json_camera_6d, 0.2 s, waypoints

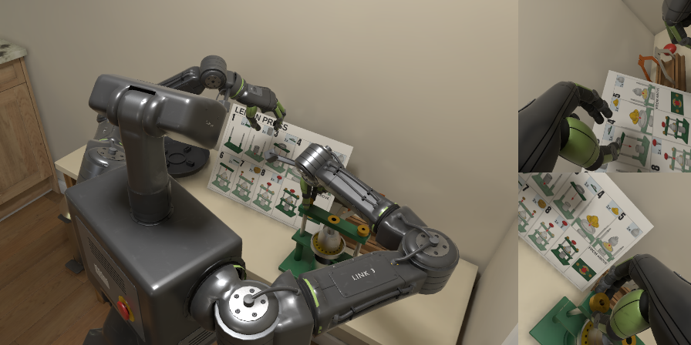R 126 71 1114, -7 79 61, 36 -56 75, 21, tips 14 28 124, 24 64 126, 7 64 125, -10 42 57, -22 41 51. L 22 -130 1208, 16 62 77, -99 14 8, 34, tips 14 -22 124, 24 -71 125, 6 -71 125, -10 -40 66, -21 -39 60. Base. Camera 977, 7 -78 -62
{"right": {"position": [0.126, 0.071, 1.114], "rotation": [-0.932, -0.268, 0.243, 0.356, -0.557, 0.751], "gripper": 0.021, "thumb": [0.014, 0.028, 0.124], "index": [0.024, 0.064, 0.126], "middle": [0.007, 0.064, 0.125], "ring": [-0.010, 0.042, 0.057], "little": [-0.022, 0.041, 0.051]}, "left": {"position": [0.022, -0.130, 1.208], "rotation": [0.058, 0.774, -0.631, -0.986, 0.143, 0.085], "gripper": 0.034, "thumb": [0.014, -0.022, 0.124], "index": [0.024, -0.071, 0.125], "middle": [0.006, -0.071, 0.125], "ring": [-0.010, -0.040, 0.066], "little": [-0.021, -0.039, 0.060]}, "base": [0.000, 0.000, 0.000]}

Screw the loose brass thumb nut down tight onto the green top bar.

{"right": {"position": [0.125, 0.070, 1.115], "rotation": [-0.641, -0.503, 0.580, 0.765, -0.353, 0.539], "gripper": 0.007, "thumb": [0.018, 0.044, 0.120], "index": [0.022, 0.055, 0.123], "middle": [0.006, 0.057, 0.123], "ring": [-0.010, 0.042, 0.056], "little": [-0.021, 0.041, 0.052]}, "left": {"position": [0.021, -0.130, 1.207], "rotation": [0.058, 0.774, -0.630, -0.986, 0.143, 0.085], "gripper": 0.034, "thumb": [0.015, -0.021, 0.124], "index": [0.024, -0.072, 0.125], "middle": [0.006, -0.071, 0.125], "ring": [-0.010, -0.040, 0.066], "little": [-0.021, -0.039, 0.059]}, "base": [0.000, 0.000, 0.000]}
